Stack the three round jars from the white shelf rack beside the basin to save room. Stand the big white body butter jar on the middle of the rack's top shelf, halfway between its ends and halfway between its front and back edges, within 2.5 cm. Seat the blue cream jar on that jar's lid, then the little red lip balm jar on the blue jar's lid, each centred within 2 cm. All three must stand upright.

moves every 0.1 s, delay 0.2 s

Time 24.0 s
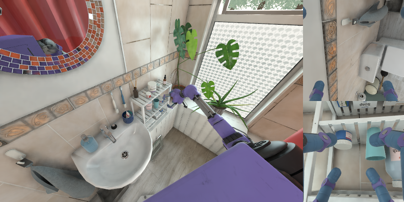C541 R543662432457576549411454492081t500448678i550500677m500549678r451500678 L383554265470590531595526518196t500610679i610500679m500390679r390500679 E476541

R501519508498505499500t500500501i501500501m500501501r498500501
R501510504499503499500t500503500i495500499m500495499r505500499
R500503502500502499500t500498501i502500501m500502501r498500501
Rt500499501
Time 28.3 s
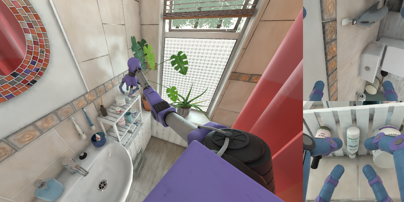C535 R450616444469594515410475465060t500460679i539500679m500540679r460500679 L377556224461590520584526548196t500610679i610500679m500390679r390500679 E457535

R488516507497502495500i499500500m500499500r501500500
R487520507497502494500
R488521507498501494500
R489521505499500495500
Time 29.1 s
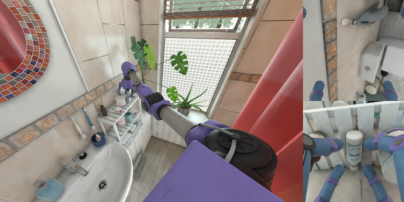C535 R443629448480598509406484469058t500462678i538500679m500539679r461500679 L377556224461590520584526548196t500610679i610500679m500390679r390500679 E457535

R499507502
R499502501t500504500i494500500m500495500r505500500
Rt500504500i494500499m500494499r505500500
Rt500504500i497500499r505500500
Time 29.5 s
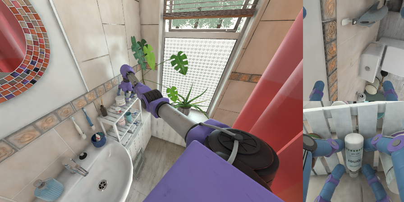C535 R442633449482598509406485468051t500465678i535500679m500536679r464500679 L377556224461590520584526548196t500610679i610500679m500390679r390500679 E457535

Rt500499500i500500499m500495500r505500500
Rm500499501r505500500
R500501500t500504498i493499498m500496498r504500498
Rt500509497i488499496m500491495r509500495
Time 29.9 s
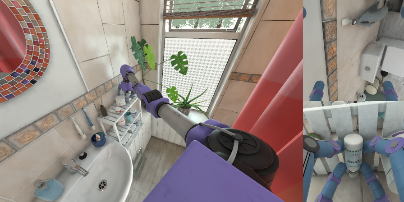C535 R441633449482598510406486468045t500467679i532501679m500531679r468500679 L377556224461590520584526548196t500610679i610500679m500390679r390500679 E457535

Rt500512496i483499493m499486493r514501493
hold
Rm498489495
R501499500i486496494r511503495
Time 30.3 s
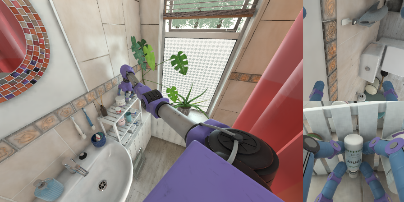C535 R441634449482598510406486468039t500469678i530502678m501528677r471498678 L377556224461590520584526548196t500610679i610500679m500390679r390500679 E457535

R504498499
R507497499
R509498499
R511499500499499500500
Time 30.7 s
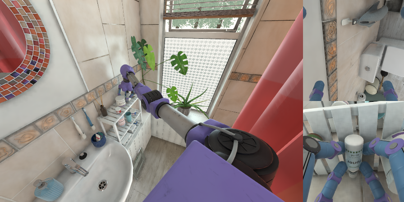C535 R442633449482598510406486468038t500470678i529503678m501528677r472498677 L377556224461590520584526548196t500610679i610500679m500390679r390500679 E457535

R512500499i486495493r511504495
R512499499
R511500499t500508496i486493494m496491496r509505496
R510502499
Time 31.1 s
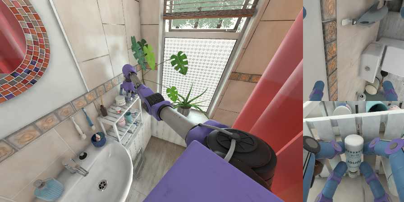C535 R446633448482598509406485468037t500470678i529503678m502527677r473498677 L377556224461590520584526548196t500610679i610500679m500390679r390500679 E457535

R508503500499499500500
R504504499t500504498i493496497m498496498r505503498
R502503500t500500501i500500499m500499500r500499500
R501503500500500500500t500498500i502500500m500502500r498500500
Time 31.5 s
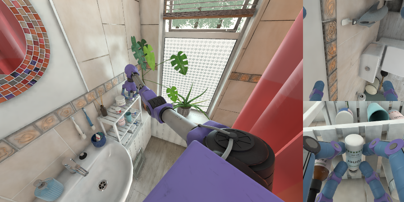C535 R450633448481598509407485467037t500470678i528503678m502527677r473498677 L377556224461590520584526548196t500610679i610500679m500390679r390500679 E457535

Rt500496500i504499500m500505500r495500500
Ri503499500
hold
Ri502499500m499502501r498501501
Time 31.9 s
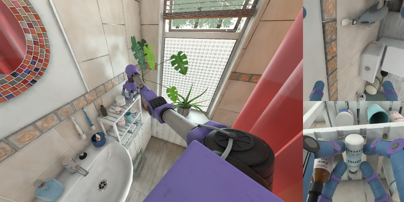C535 R451633448481598509407485467041t500468678i531504678m502529677r471497677 L377556224461590520584526548196t500610679i610500679m500390679r390500679 E457535

hold
R499499500500500499500r499500500
R498498500501500498500
R496497501501501497500t500499500i501499500m500502500r498500500
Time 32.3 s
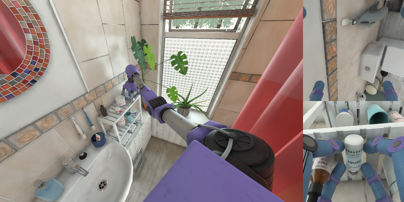C535 R451634448481598508407485467047t500466678i534503678m501532678r467498678 L377556224461590520584526548196t500610679i610500679m500390679r390500679 E457535

R496497501501501496500t500498500i502499500m499503500r497501501
R496497501502500495500i502498500m499503501
R496498501502500495500i502498501m499503501r498501501
R496498501502501496500r498501501
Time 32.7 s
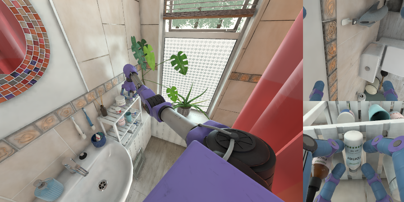C535 R450633448486599510406490467051t500464678i535502678m501534678r465499678 L377556224461590520584526548196t500610679i610500679m500390679r390500679 E457535

R496499501503501496500
R496499501503501496500t500499500i501500500r498501500
R495500500503500496500
R495500500503500496500
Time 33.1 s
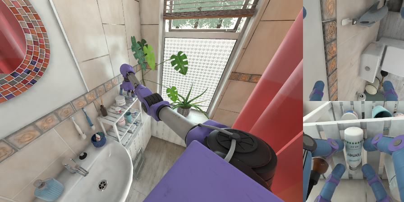C535 R448632449492599513405497468053t500464678i537500679m500536678r464500679 L377556224461590520584526548196t500610679i610500679m500390679r390500679 E457535

R495501501503501496500m500501500
R495501502503501496500
R495501501503500496500
R495502501503500496500t500499500i501500500m500501500r499500500
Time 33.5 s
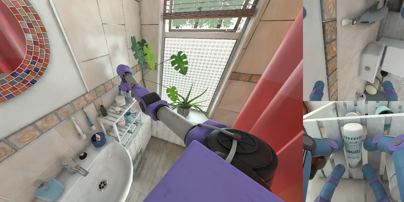C535 R447632449498598517405503469055t500463678i538500679m500537679r462500679 L377556224461590520584526548196t500610679i610500679m500390679r390500679 E457535

R496502502503500496500
R497502502
hold
hold
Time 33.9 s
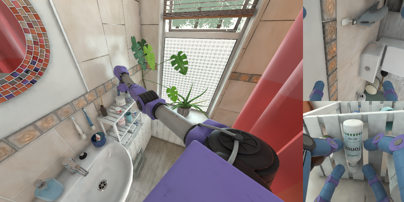C535 R445633450503598521405510469056t500462678i538500679m500538679r462500679 L377556224461590520584526548196t500610679i610500679m500390679r390500679 E457535

hold
R498501501501501500500t500501500i497500499m500497499r503500499
R497501501501501501500t500504498i492500497m500493497r507500497
R497501501t500501500i498500500m500499500r501500500
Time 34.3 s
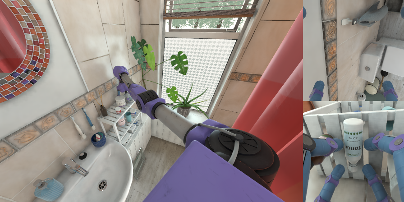C535 R445633450503598521405510469056t500462678i538500679m500538679r462500679 L377556224461590520584526548196t500610679i610500679m500390679r390500679 E457535

R498501502501500501500t500503499i495500498m500496499r505500499
R499501501t500506498i491500497m500492497r509500497
Rt500499501i500500501m500501501r499500501
Rt500501500i497500500m500498500r502500500
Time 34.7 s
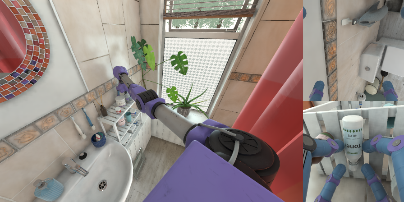C535 R443633451502597523405509470049t500465677i533500677m500533677r467500677 L377556224461590520584526548196t500610679i610500679m500390679r390500679 E457535

Rt500505498i493498497m500494498r505500498
Rt500507497i490499496m500490496r510500496
Rt500508497i490498496m500491496r509500496
Rm500495498r505500498
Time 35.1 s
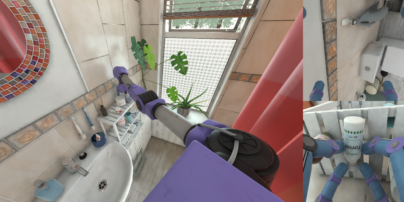C535 R444634451502597523405509470040t500467677i529501676m500527675r472500676 L377556224461590520584526548196t500610679i610500679m500390679r390500679 E457535

Ri490495496r503500499
hold
hold
Ri490493495r502501499
hold
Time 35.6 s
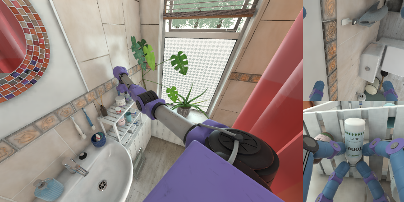C535 R444634451502597523405509470032t500470676i528503676m500521673r476500674 L377556224461590520584526548196t500610679i610500679m500390679r390500679 E457535

hold
R500497500500500501500
R500493499
R501490498500500501500i490492495r502502499
R500490498500500502500
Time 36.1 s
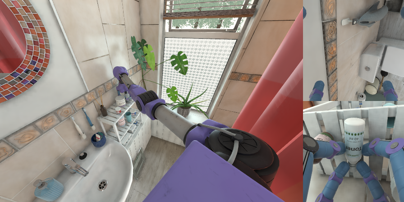C535 R443633451502597523405509470032t500470676i528503676m500521673r476500674 L377556224461590520584526548196t500610679i610500679m500390679r390500679 E457535

R501494499
Ri489491495r502502500
hold
hold
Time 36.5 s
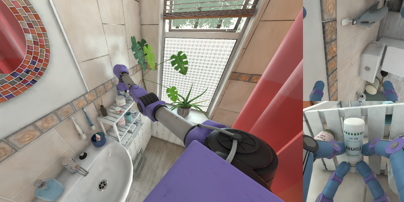C535 R444630450499597523405507470032t500469676i528502676m501521673r476500674 L377556224461590520584526548196t500610679i610500679m500390679r390500679 E457535

R501493498501500501500
R502487496501499503500
R503484495502499507500
R505485495502498509500
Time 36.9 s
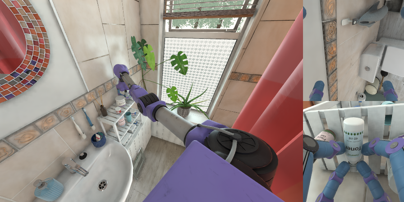C535 R444629450499597523405506470032t500469677i528502677m501521673r476500675 L377556224461590520584526548196t500610679i610500679m500390679r390500679 E457535

R506487495503498510500i489490495r501503500
R506488495503498511500
R506491496503497512500
R506492497504497512500
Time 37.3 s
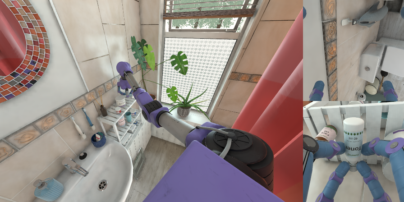C535 R445622448487595527405497468032t500469677i529502677m501521673r476500675 L377556224461590520584525548196t500610679i610500679m500390679r390500679 E457535

R507493497505497513500
R507493496505496515500
R507494497505496516500
R507495497505496517500
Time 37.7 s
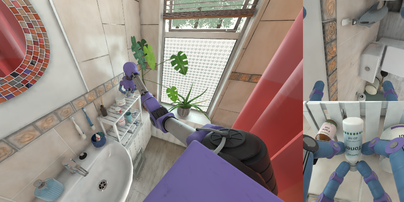C535 R447618447470590533408483464032t500469677i529501677m501521673r476501675 L377556224461590520584525548196t500610679i610500679m500390679r390500679 E457535

R507496497505496518500
R508497497506496518500
R507498497506496518500
R506499497506496519500t501506498r500502500
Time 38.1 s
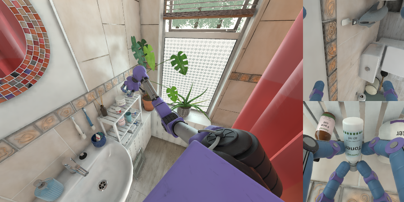C535 R449616445449578537417466457032t500469677i529501677m501521673r476501675 L377556224461590520584525548196t500610679i610500679m500390679r390500679 E457535

R505501498506496519500
R505502498506496519500
R505502499506497519500
R505502499506497519500
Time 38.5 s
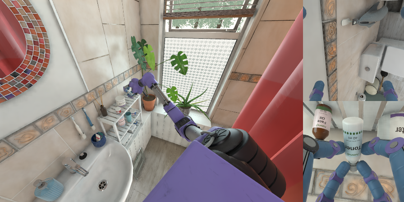C535 R450615444429559540430450449032t500469677i529501677m501520672r476501675 L377556224461590520584525548196t500610679i610500679m500390679r390500679 E457535

R505504499506497519500
R504505500506498518500
R503506500506498518500
R503507500505498517500t501507497i488492495m499501501r499501500
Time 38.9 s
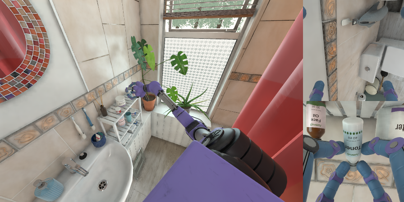C535 R451614443415535540447439441032t500469677i529501677m501520672r476501675 L377556224461590520584525548196t500610679i610500679m500390679r390500679 E457535

R503507500504498516500
R502507500504499515500
R500507500504499514500
R500508500504499513500
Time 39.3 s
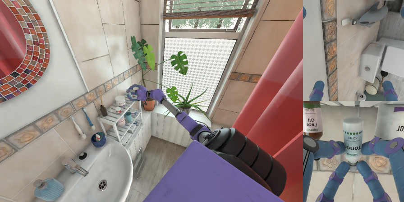C535 R452616443408511539464432435032t500469677i529501677m501521673r475501675 L377556224461590520584526548196t500610679i610500679m500390679r390500679 E457535

R500506500503499510500
R500504500502500508500
R500502500
hold
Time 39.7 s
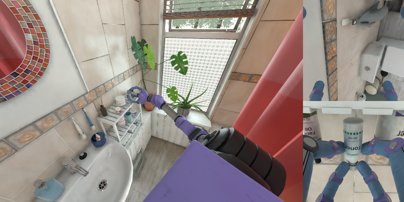C535 R453618443408493538478431432033t500469677i529501677m501521673r475501675 L377556224461590520584526548196t500610679i610500679m500390679r390500679 E457535

hold
R499502499
R499504499
R499505499
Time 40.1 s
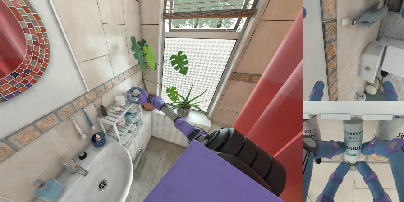C535 R453619443408489538480430431033t500469677i529501677m501521673r475501675 L377556224461590520584526548196t500610679i610500679m500390679r390500679 E457535

R500505500
R500505500
R500504500
R499503499
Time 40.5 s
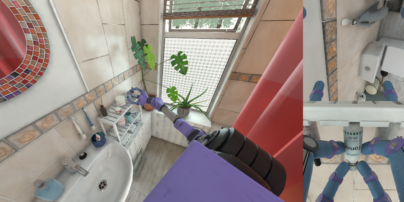C535 R452621442408489538480430431033t500469677i529501677m501521673r475501675 L377556224461590520584526548196t500610679i610500679m500390679r390500679 E457535

R499503499t501505498i491496496r499500500
Rt500502499i497498499r499500500
Rt500499500i501500500m500501500
Rt500497500i503499500m500503500r497500500
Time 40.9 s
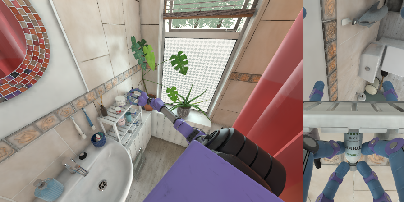C535 R452622442408489538480430431033t500469677i528501677m501521673r475501675 L377556224461590520584526548196t500610679i610500679m500390679r390500679 E457535

Rt500497500
hold
Ri501499500
Ri501499500
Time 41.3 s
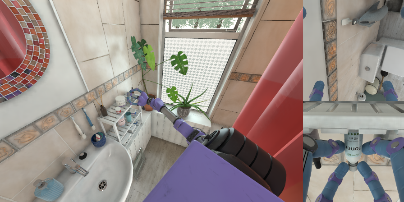C535 R452622442408489538480430431038t500466677i531502677m501523673r473501675 L377556224461590520584526548196t500610679i610500679m500390679r390500679 E457535

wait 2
R504499499t500499500m500501500r499500500
R508499497t500498500i501500500m500502500r498500500
R513499495t500500501
R517499494t500499500i504500500m500506502r495500501
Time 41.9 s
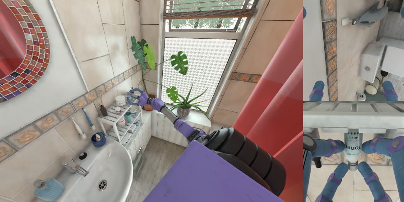C535 R453622442408489538480430431040t500465677i532501677m501524673r471501675 L377556224461590520584526548196t500610679i610500679m500390679r390500679 E457535

R524498491t500498501i505499501m500509504r494500502
R530501489500500498500t500496501i506499501m499512504r492499503
R531511489498501493500t500496501i505499501m499509503r493499502
R529521491495502488500t500496501i505500501m500508502r494500502
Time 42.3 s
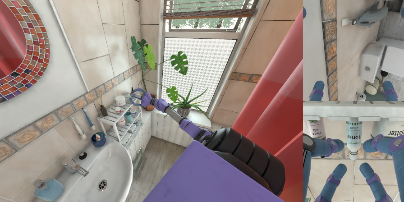C535 R461622439408490538479430431049t500463678i536500678m501532676r466501677 L377556224461590520584525548196t500610679i610500679m500390679r390500679 E457535

R523528494493503485500t500497500m500505501
R517530497493503484500t500497500i503500500m500505501r496500500
R511531499493503484500r497500500
R508530500493503485500t500498500i503500500m500503500r497500500
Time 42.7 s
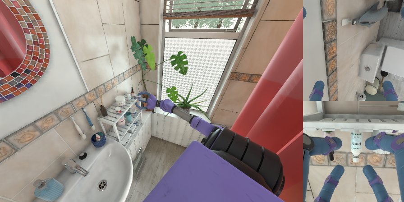C535 R472631435409509541465430437063t500458679i541500679m500541678r459500679 L377556224461590520584525548196t500610679i610500679m500390679r390500679 E457535

R506530501492504485500t500498500m500502500
R504529502492504485500t500499500
R502530503492504485500t500498500i502500500m500502500r497500500
R501532503491504484500t500499500i501500500r498500500
